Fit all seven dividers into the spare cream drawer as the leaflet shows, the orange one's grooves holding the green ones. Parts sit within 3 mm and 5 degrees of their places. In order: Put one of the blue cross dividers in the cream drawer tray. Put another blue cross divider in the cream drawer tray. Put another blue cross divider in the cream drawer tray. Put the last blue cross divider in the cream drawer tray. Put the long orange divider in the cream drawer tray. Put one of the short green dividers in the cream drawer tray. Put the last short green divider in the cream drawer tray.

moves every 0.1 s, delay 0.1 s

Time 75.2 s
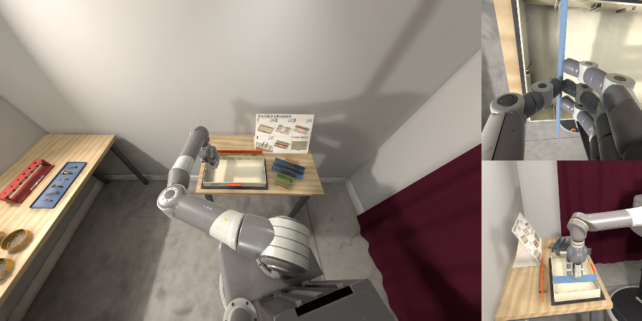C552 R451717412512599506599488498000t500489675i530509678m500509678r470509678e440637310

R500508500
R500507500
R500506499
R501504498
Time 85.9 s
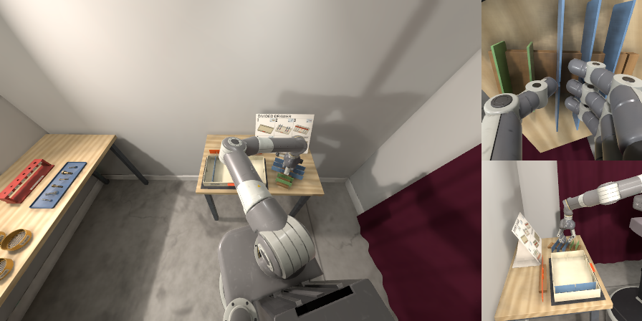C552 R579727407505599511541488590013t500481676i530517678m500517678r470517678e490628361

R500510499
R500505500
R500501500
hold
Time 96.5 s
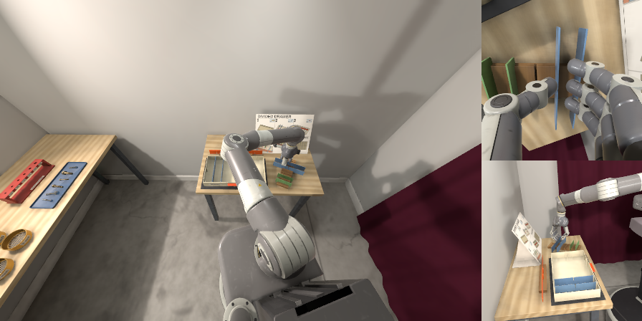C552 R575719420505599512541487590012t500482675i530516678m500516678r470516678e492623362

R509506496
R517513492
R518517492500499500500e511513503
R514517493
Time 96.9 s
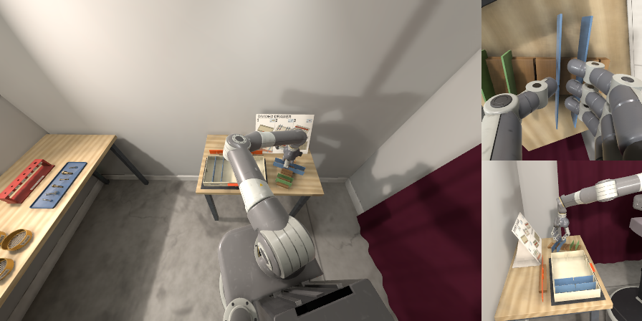C552 R580723418505599512541487590012t500482675i530516678m500516678r470516678e494624363

R509517495
R505515498
R503512499
R500509499
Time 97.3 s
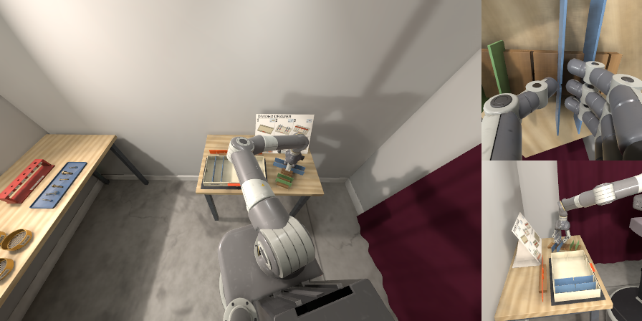C552 R584730416505599511541487591012t500482675i530516678m500516678r470516678e498629364

R499505500
hold
R500500500
hold
Rt500503500i500496500m500496500r500497500
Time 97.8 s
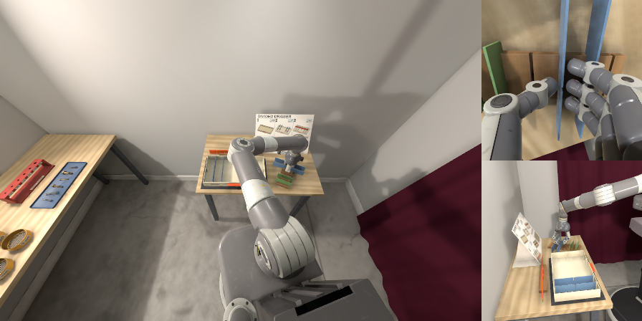C552 R584732416505599512541487591012t500482675i530516678m500516678r470516678e498631364

Rt500504500m500495500r500496500
Ri500496500
Rt500504500i500496500m500495500r500496500
Rt500504500i500496500m500495500r500496500
Ri500496500m500495500r500496500
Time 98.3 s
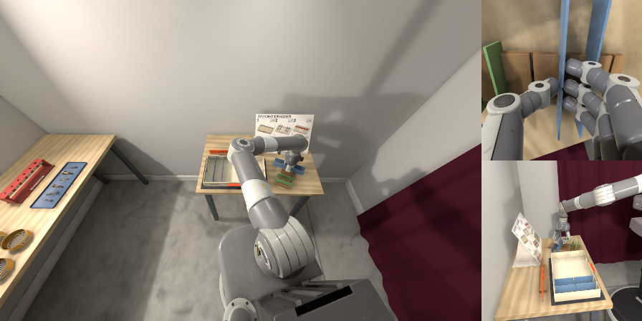C552 R584732416505599512541487591003t500485675i530512678m500512678r470513678e498631364

Rt500499500i500496500m500499500r500496500
Rt500503499i500499500m500498499r500499500
Rt500511495i500495498m500494497r500496498
Rt500519491i500492496m500490495r500493496
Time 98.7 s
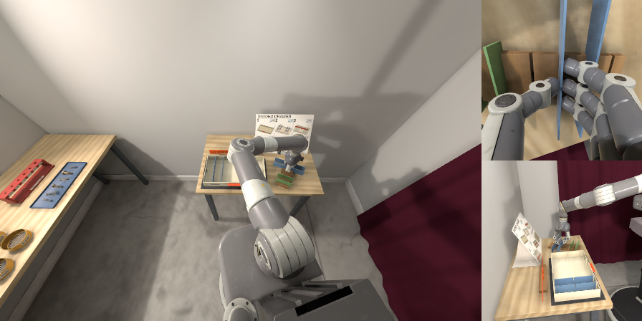C552 R584732416505599512541487591001t500486676i530509678m500509678r470510678e498631364

Rt500520490i500490495m500489495r500491496
hold
R500498500
R500488500
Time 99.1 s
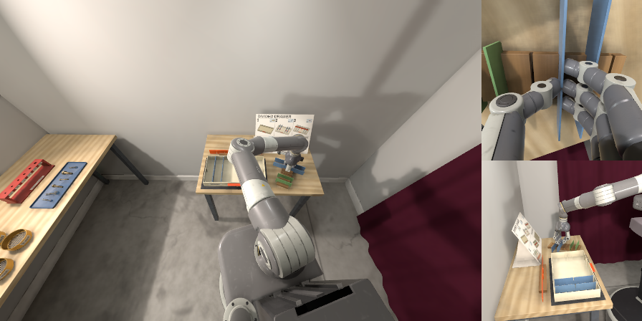C552 R584732416505599512541487591000t500488675i530508678m500508678r470509677e498631364

R499475500500501500500e495488500
R492465499500504500500
R484463498500507500500
R473470499500512501500
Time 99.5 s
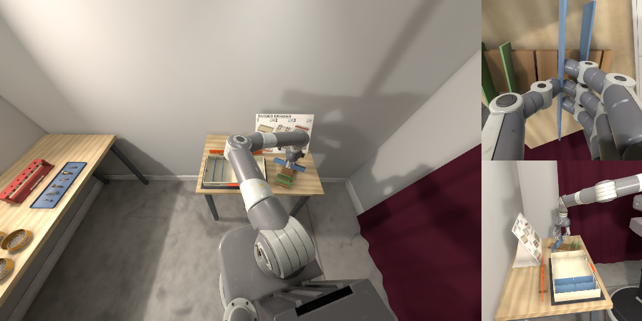C552 R581720416506599512544487589000t500488675i530508677m500508678r470509677e495625363

R465481498500517501500e468495486
R461490498500518501500e464503482
R459495498500518501500e467504482
R460497497500518501500e469505481
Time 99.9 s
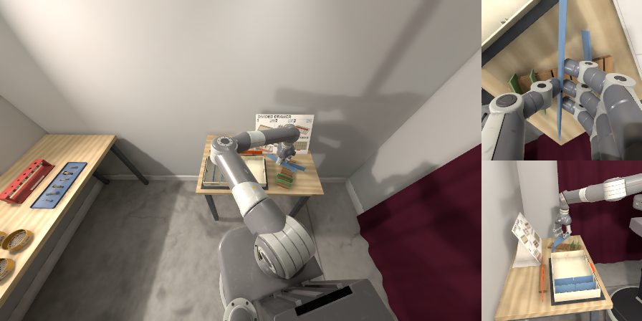C552 R566713415508599511565487575000t500488675i530508677m500508678r470509677e481622357

R459497497500518501500e469507479
R459498498501519501500
R459501498501519501500
R459502498501518501500
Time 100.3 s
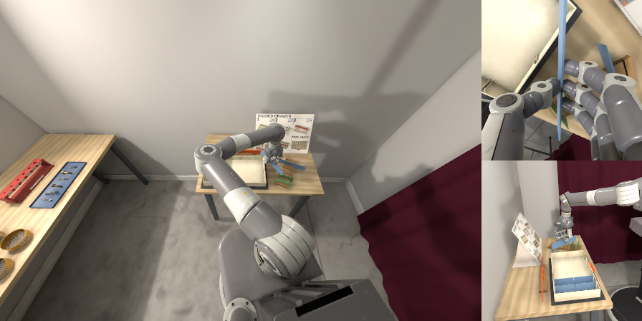C552 R548711414509599510584487552000t500488675i530508677m500508678r470509677e467624347

R460504497500518501500e477511477
R460504497500518501500e479515476
R459504498501518501500
R460505498501518501500
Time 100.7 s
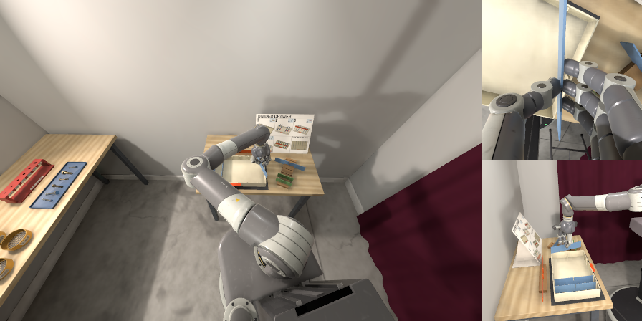C552 R529713413511599508595487527000t500488675i530508677m500508678r470509677e457629337

R462505498501518500500
R466504498501516500500
R473503498501512501500e491510485
R485502499500506501500e496506493
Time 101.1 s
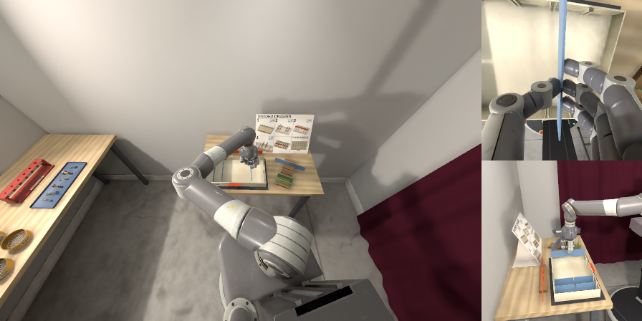C552 R513715412513599507599487501000t500488675i530508677m500508678r470509677e450633327

hold
hold
R501500500500500500500
hold
